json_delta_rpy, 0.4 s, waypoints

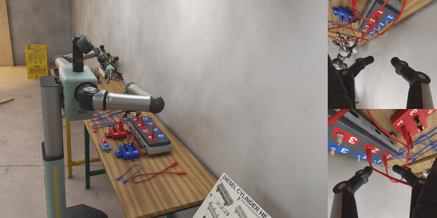R 424 50 240, 36 53 -77, -77 63 7, 40, tips 0 -29 145, 23 101 131, 0 28 147, -23 101 131. L 432 425 378, 42 -73 -54, 87 50 0, 34, tips 0 27 145, 23 -103 129, 0 -25 147, -23 -103 129. Base. Camera -190 -1624 1026, 42 82 -38, 90 -42 9

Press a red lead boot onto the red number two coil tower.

{"right": {"position": {"x": -39.8, "y": -14.6, "z": 30.0}, "rotation": {"roll": -22.2, "pitch": 13.9, "yaw": 8.9}, "grip": 0.40, "thumb": {"thumb_x": 0.0, "thumb_y": -5.3, "thumb_z": -0.1}, "index": {"index_x": 0.0, "index_y": 2.4, "index_z": -2.4}, "middle": {"middle_x": 0.0, "middle_y": 4.9, "middle_z": -0.1}, "ring": {"ring_x": 0.0, "ring_y": 6.9, "ring_z": -9.2}}, "left": {"position": {"x": -1.3, "y": -0.7, "z": 0.7}, "rotation": {"roll": 0.0, "pitch": -0.1, "yaw": -0.9}, "thumb": {"thumb_x": 0.0, "thumb_y": 0.4, "thumb_z": -0.1}, "index": {"index_x": 0.0, "index_y": 0.1, "index_z": 0.1}, "middle": {"middle_x": 0.0, "middle_y": 0.1, "middle_z": 0.1}, "ring": {"ring_x": 0.0, "ring_y": -0.3, "ring_z": -0.2}}, "base": {"forward": -0.5, "left": 0.3, "turn_left": 0.0}}
